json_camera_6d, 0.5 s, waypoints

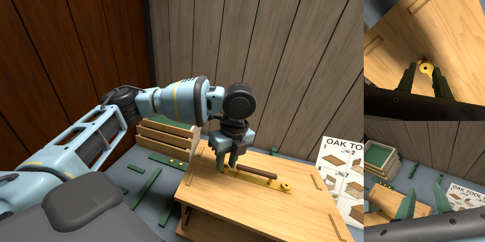R 453 -117 325, -13 27 95, 98 -10 16, 34. L 133 133 432, 1 87 50, 95 -17 27, 33. Base. Head 37 31. Camera 600, 0 -86 -51
{"right": {"position": [0.453, -0.117, 0.325], "rotation": [-0.140, -0.958, 0.251, 0.981, -0.100, 0.164], "gripper": 0.034}, "left": {"position": [0.133, 0.133, 0.432], "rotation": [-0.322, -0.471, 0.821, 0.947, -0.169, 0.274], "gripper": 0.033}, "base": [0.000, 0.000, 0.000], "head": [0.647, 0.540]}

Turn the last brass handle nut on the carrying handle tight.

{"right": {"position": [0.453, -0.117, 0.325], "rotation": [-0.140, -0.958, 0.251, 0.981, -0.100, 0.164], "gripper": 0.034}, "left": {"position": [0.133, 0.143, 0.438], "rotation": [-0.639, -0.382, 0.668, 0.770, -0.328, 0.548], "gripper": 0.032}, "base": [0.000, 0.000, 0.000], "head": [0.645, 0.539]}
